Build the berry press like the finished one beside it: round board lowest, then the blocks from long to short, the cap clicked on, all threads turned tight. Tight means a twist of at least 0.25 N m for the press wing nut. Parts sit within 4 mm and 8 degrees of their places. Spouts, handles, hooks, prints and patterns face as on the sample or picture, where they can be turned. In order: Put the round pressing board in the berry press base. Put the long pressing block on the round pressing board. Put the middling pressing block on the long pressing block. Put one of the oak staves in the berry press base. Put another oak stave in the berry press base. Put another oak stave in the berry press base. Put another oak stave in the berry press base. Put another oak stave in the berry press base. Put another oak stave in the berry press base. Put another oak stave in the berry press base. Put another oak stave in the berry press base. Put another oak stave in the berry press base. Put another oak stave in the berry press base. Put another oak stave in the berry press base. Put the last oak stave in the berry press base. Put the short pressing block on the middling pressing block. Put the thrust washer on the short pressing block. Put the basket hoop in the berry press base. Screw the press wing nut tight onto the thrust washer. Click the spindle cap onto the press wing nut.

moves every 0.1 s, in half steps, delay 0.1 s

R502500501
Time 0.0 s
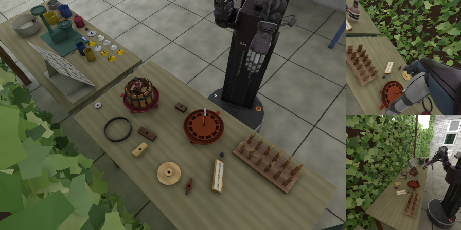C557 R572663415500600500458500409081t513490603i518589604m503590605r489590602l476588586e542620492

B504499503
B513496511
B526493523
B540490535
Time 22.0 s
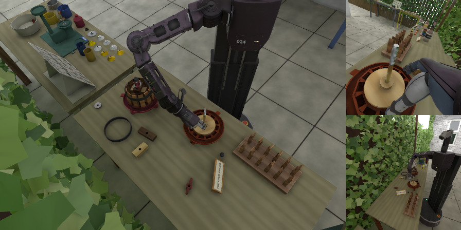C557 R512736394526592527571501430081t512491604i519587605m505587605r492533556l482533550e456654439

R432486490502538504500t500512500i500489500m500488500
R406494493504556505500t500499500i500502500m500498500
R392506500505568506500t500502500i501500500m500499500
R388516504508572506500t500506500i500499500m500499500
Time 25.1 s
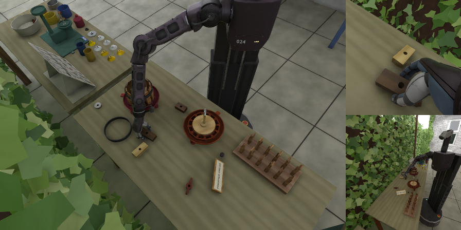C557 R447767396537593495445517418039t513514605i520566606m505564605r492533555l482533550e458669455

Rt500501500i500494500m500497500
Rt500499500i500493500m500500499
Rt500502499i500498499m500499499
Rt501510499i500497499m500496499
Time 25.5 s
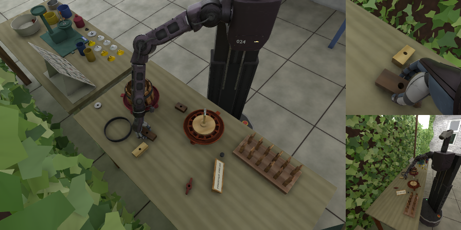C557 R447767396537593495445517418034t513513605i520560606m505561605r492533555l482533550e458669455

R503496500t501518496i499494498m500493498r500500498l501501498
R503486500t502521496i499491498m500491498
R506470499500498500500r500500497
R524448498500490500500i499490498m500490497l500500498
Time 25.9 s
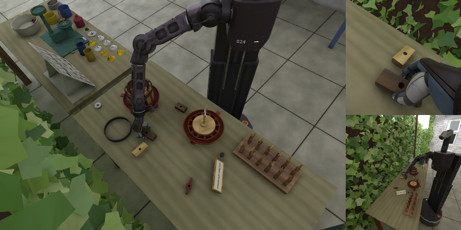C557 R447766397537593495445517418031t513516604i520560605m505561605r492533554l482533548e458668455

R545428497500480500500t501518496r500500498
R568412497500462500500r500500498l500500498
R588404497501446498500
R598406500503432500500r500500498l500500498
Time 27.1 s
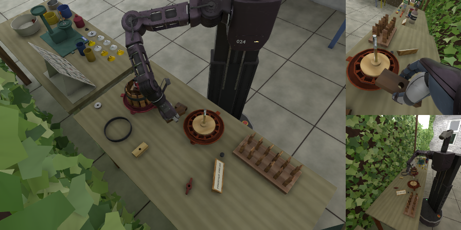C557 R489722398517593533558518420031t513517605i520560606m506560605r492534548l482535543e451644455

R567454499501418498500
R564458499501418498500
R563462501500420500500r499501499e518506425
R560464501500420500500
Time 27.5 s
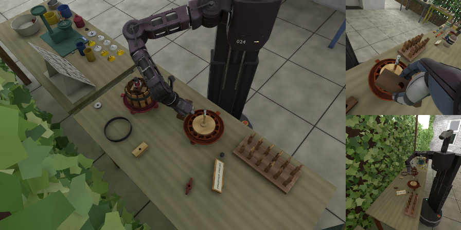C557 R501713398496593537592517464031t513517605i520560606m506560605r492535548l482535543e453647444

R556466503502422501500e528498418
R556470503502420501500e533480412
R556474503500420500500e542464406
R553480503500422500500e551456408
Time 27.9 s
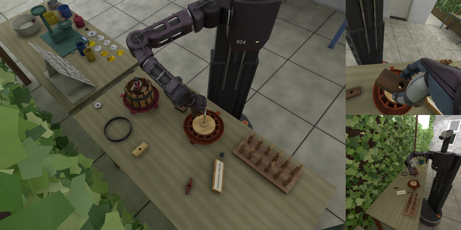C557 R512707398477593529596518520031t513517605i520560606m506560605r491536547l482535543e459646426

R551488506500424500500e557452410
R541508506502442501500e551466428
R530526503502462501500e543484447
R519528502500482500500e526494470
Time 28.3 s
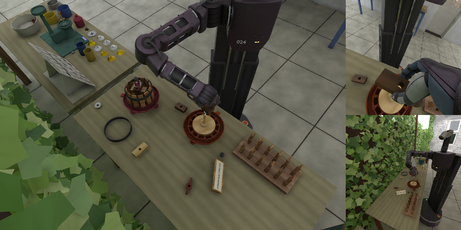C557 R521705398465593514574518565031t513517605i520560606m506560605r491536547l482535543e470637409

R509520502
R503508502
hold
R502498501500500500500
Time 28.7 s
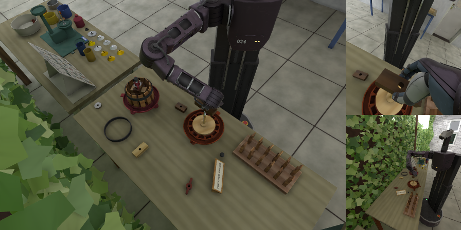C557 R523709398464593511569518570031t513517605i520560606m506560605r491536547l482535543e474637405

hold
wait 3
R502500504
hold
hold
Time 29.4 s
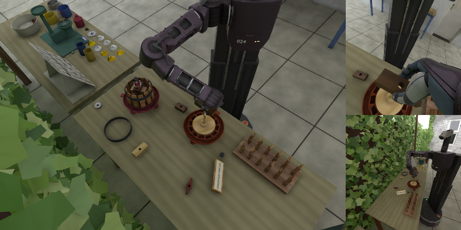C557 R523709398464593511569518570031t513517605i520560606m506560605r491536547l482535543e474637405

Rt502518496m499489496
hold
hold
R500502503504500495500
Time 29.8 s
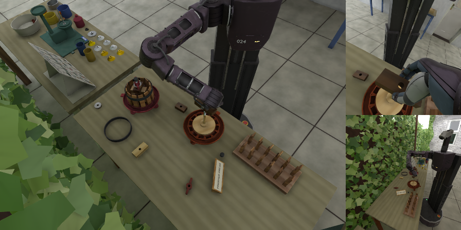C557 R523709398464593511569518570031t514516605i520560606m505560605r491536547l482535543e474637405

R499504502507498491500
R499506502506498492500
R500508500502500497500
R503508500
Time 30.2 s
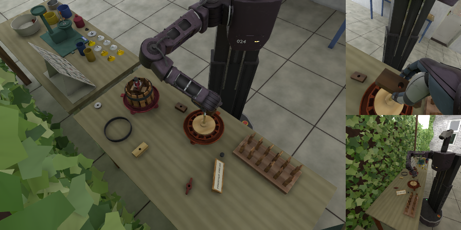C557 R523710399468594515569512572031t514516605i520560606m505560605r491536547l482535543e473639406

R504510501
R503512502e510480487
R502518501e511482486
R501532498e510502490
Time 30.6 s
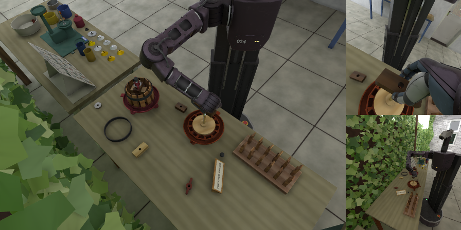C557 R523713399468594515569512571031t514516605i520560606m505560605r491536547l482535543e474639405

R502546501t500518496e508526493
R502558501e512538491
R502566501e513548493
R503572502
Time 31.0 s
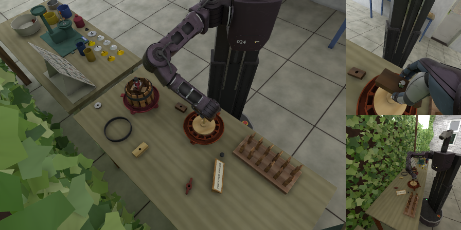C557 R523723398468594515569512571031t513516605i520560606m505560605r491536547l482535543e477642403

R502570501
R502566501
R502558501
R502542501
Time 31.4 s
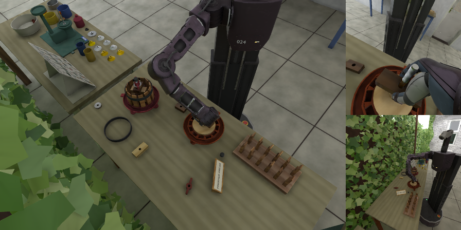C557 R523737399468594515569512571031t513516605i520560606m505560605r491536547l482535543e480652402

R502526501
hold
R502502501
hold
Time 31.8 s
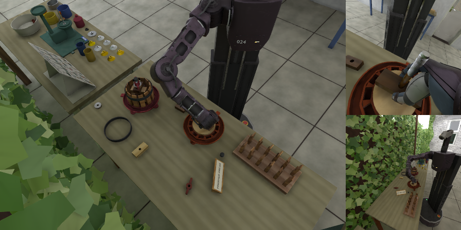C557 R523742399468594515569512571031t513516605i520560606m505560605r491536547l482535543e481656401

hold
R502500501t500509498i500495499m500495498
Rt500501500i500499500m500499500
Rt500498500i500502500m500502500
R503500500t500496500i500504500m500504500
Rt500491500i500512500m500510500r500500501l500500501
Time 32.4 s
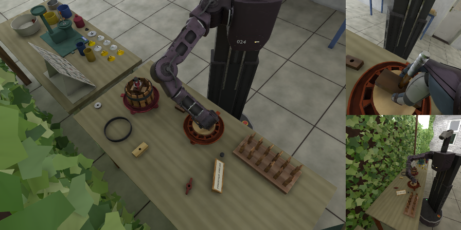C557 R523742399468594515569512571035t513514605i520561606m505562605r491536547l482535543e481656401

R503496500t500491500m500511500r501497503l500499503
R503472500t500495500m500507500r500498505e494478498
R505444496500506500500r500499503l501499504e483460502
R512424479500528500500i500500499r500500502l500500503e475452509
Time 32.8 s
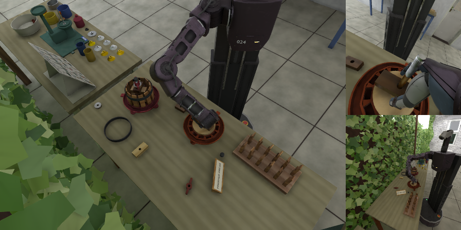C557 R523739398468594515569512571053t513506605i520572606m505572605r492533551l481534546e481655401

R516420459500552500500r500499502
R509430446500570500500r500500502
R497446445500576500500r500500502l501500501
R484460445500578500500e464478533
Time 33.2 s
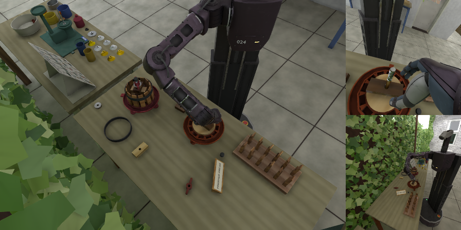C557 R525724390476594525591512541053t513506605i520572605m505572605r491533553l481534548e476646404

R473472446499578502500r500500502e467478533
R464482452499578502500l500499501
R457490457500578500500
R453496463500578500500
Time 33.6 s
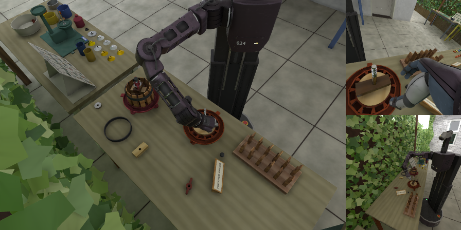C557 R519719379492594534598513487053t513506605i520572605m505572605r492533555l482533550e469642411

R450502469500576503500
R448506472500576503500e472492546
R447510477500578500500e475492546
R446514481500576500500e477496543
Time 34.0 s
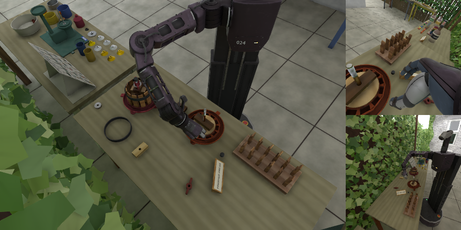C557 R509719372511594534577514437053t513506605i520572605m505572605r492533555l482533550e462642421

R445516483499576502500e476504550
R443516486499578502500e480510545
R441516488500578500500e484506541
R445518490500578500500e487508536
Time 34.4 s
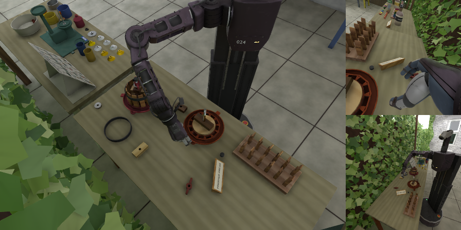C557 R498723369526594523533514407053t513506605i520572605m505572605r492533555l482533550e457642430

R443522492502580501500e488516539
R444522494502578501500e490520535
R442524496502578501500
R441522498500578500500
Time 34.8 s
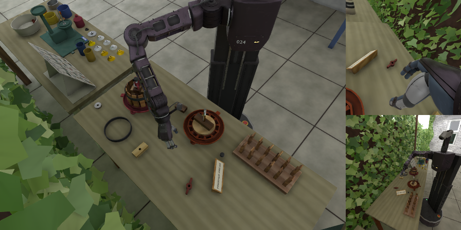C557 R486727366535593508480515403053t513506605i520572605m505572605r492533555l482533550e455645437

R443522499500580500500
R443524502499580502500
R445526503499580502500
R445528503500578500500
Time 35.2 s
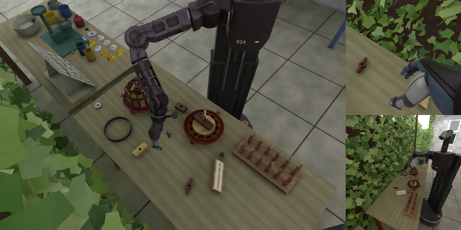C557 R474732366533594488432515428053t513506605i520572605m505572605r492533555l482533550e455650440

R445530506500578500500
R445530508500578500500e511518476
R446530511498578499500
R449530511498578499500
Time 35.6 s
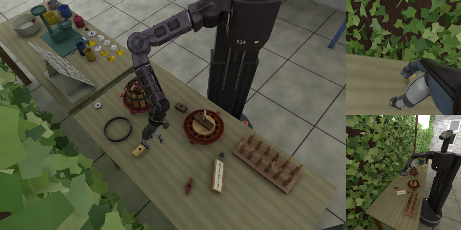C557 R462739366523593472405516474053t513506605i520572605m505572605r492533555l482533550e456654437

R449534514500578500500
R451536518500578500500
R451538520500578500500
R453540522500576500500
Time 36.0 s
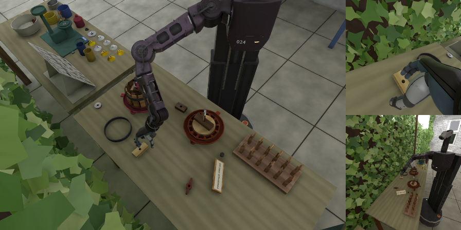C557 R450746369506593464405517528053t513506605i520572605m505572605r492533555l482533550e460660432

R456546524500572500500e532536462
R468550521500552500500
R479548517500532500500
R491532511500514500500
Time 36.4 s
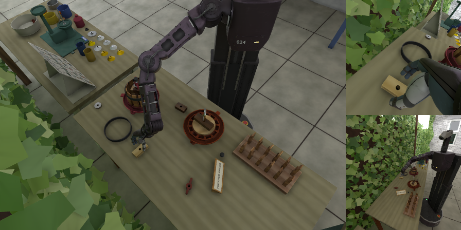C557 R442756373490593464426517565053t513506605i520572605m505572605r492533555l482533550e466667425

R498512506
hold
hold
R503518502t500504500i500494500m500495500
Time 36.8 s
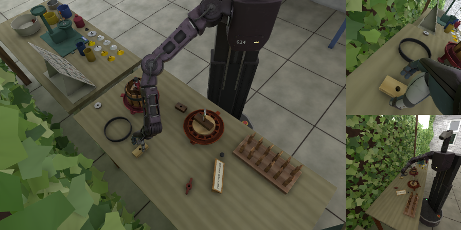C557 R441759374489593465429518568053t513506605i520572605m505572605r492533555l482533550e468670424

R503538502
R503542500t500504500i500494500m500495500
R503532500t500504500i500495500m500495500
R502516501t500504500i500495500m500495500
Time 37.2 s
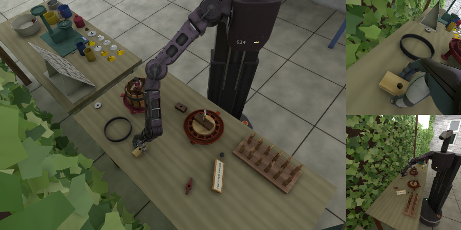C557 R441765374489593465429517568044t513510605i520566605m505567605r492533555l482533550e472675422

Rt499504500i500496500m501495500
R502500501t499504500i500496500m500495500
Rt500504500i500496500m500495500
Rt500500499i500496500m500499500
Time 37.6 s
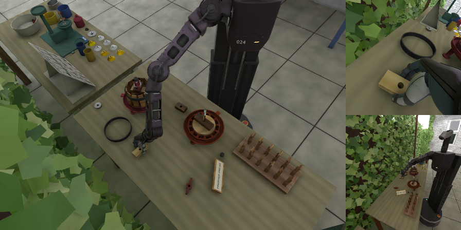C557 R440767374489593465429517568034t512514605i520561605m505561605r492533555l482533550e474677421

Rt500504499i499500500m500499499
Rt501512498i499498499m500496498r500501498l501500499
Rt501519497i499495499m500493498r500500497l501500498
Rt501519496i500492498m500492498
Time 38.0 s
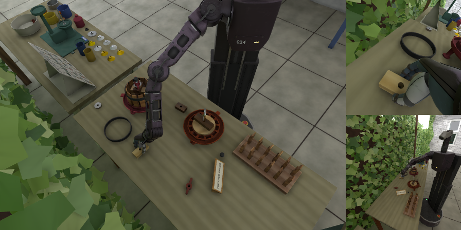C557 R441767374489593465429517568032t513515604i519560605m505561605r492534554l482533549e474677421

R503492500i500491498m500491497r500500498l501500498
R503482500m499490497r500500498l501500498
R511468489500490500500r500500498
R526458472500472500500r500500498l500500498
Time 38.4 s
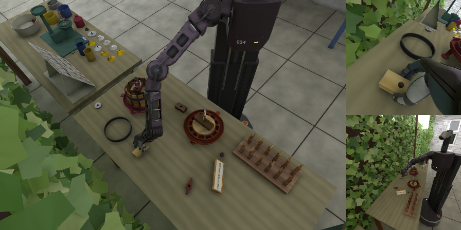C557 R441765374489593465428517568031t512517604i520560605m505561605r492533552l483533547e473676421

R543450457500454500500
R557444453500438500500r500500498l500500498e472456506
R567440456500428500500
R575438459500424500500
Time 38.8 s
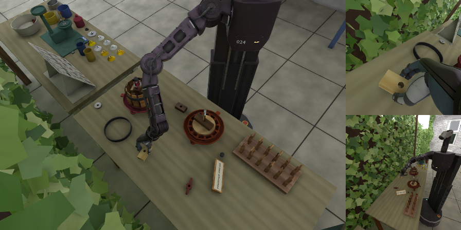C557 R451755365502593464409517539031t512516604i520560605m505560605r492533550l482533545e468668423

R577440469500426500500
R580436476500426500500r500501499l500501499
R583436484500424500500
R584434489500424500500e477460523
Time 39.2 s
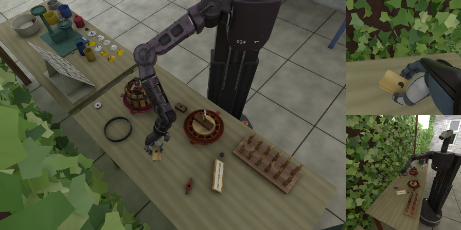C557 R467742359520593470402517488031t512516604i520560605m505560605r492534549l482533544e462660427

R585434498500424500500e480458520
R584436506501426498500r500501499l500501499e483460519
R584436512501424498500
R584438519501424498500
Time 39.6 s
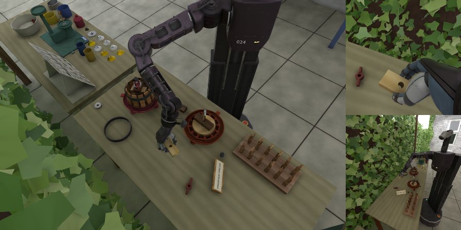C557 R484729360532593485422517440031t512516604i520560605m505560605r492534548l482534543e458652431

R582438525498424499500
R580440531500424497500r499501500
R577444537501426498500
R575446543501424498500
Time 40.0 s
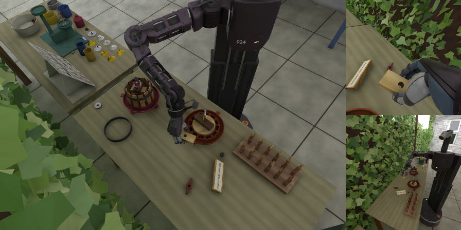C557 R500717366536593503464517408031t512516604i520560605m505560605r492535547l482535543e456646436

R572452551501426498500
R564458557501426498500e495476509
R559464564503426500500
R555470570502424501500
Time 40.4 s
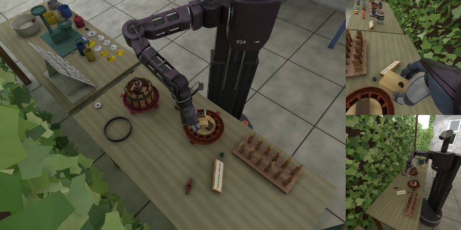C557 R514707377529593521515517403031t512516604i520560605m505560605r491536547l482535543e454642438

R547482574503426500500
R537494577503426500500
R524510567501440498500
R514524551501462498500
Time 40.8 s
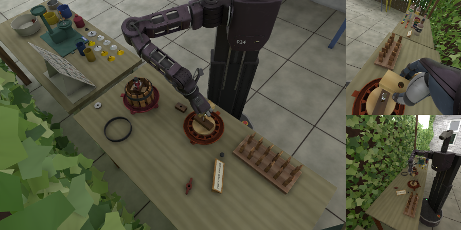C557 R521704393515594532561517423031t512516604i520560605m505560605r491536547l482535543e454640439

R508528532503482500500
R505520514
R502510504
hold
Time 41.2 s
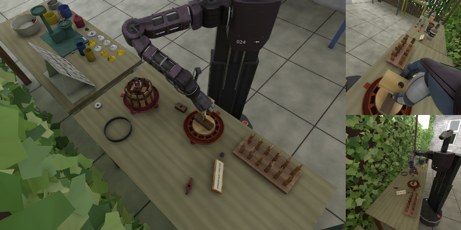C557 R522709398511593534571517431031t512516604i520560605m505560605r491536547l482535543e454641440

R503500500500500500500
R503500500
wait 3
R501504498498500496500
R501508498496500495500
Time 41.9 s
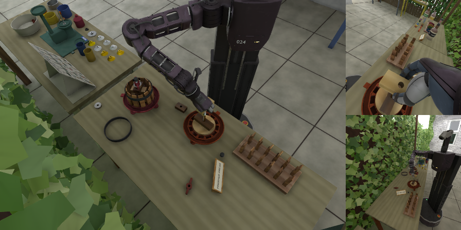C557 R522709398511593534571517431031t512516604i520560605m505560605r491536547l482535543e454642439

R501508498496500495500
R503508500
R503508500
R502510501
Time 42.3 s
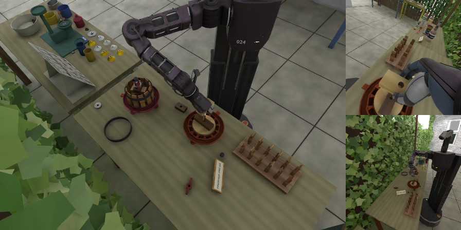C557 R522711398514593533571513431031t512516604i520560605m505560605r491536547l482535543e454642440

R502514501
R502520501
R503534500
R503550500i498490498m500491497r500501499e506508479
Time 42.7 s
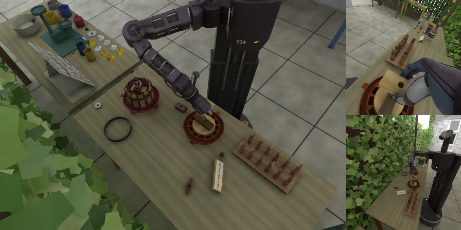C557 R522715398514593533571513431031t512516604i520560605m505560605r491536547l482535543e454643439

R503564500e511518473
R501570498500500500500e512522471
R502570501e514532475
R502564501e513528477
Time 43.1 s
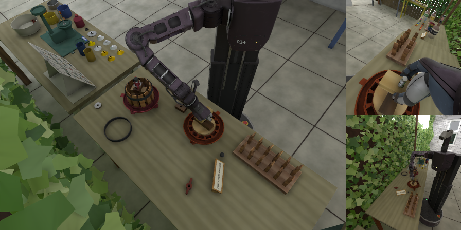C557 R522728398514593533571514431031t512516604i519560605m505560605r491536547l482535542e456647434

R502548501
R502530501
R503512500
hold
